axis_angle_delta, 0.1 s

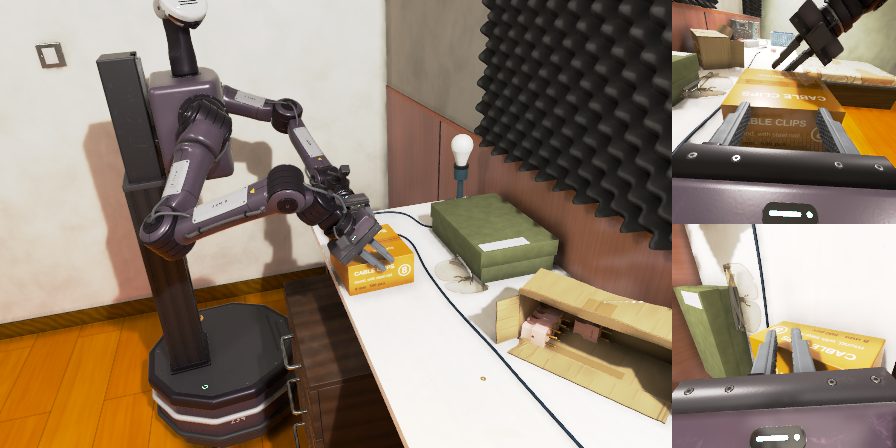R 376 -586 830, 66 -9 -74, -74 5 -67, 15. L 384 -392 828, -8 -99 -7, -100 8 0, 75. Camera 24 -1442 1388, 25 86 -45, 95 -31 -7

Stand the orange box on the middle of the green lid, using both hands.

right position: 0.2 0.8 -0.7; rotation: 0.40 -0.22 0.89 0.6; gripper: 1.6
left position: -0.1 -0.9 0.0; rotation: 0.87 0.44 0.22 0.1
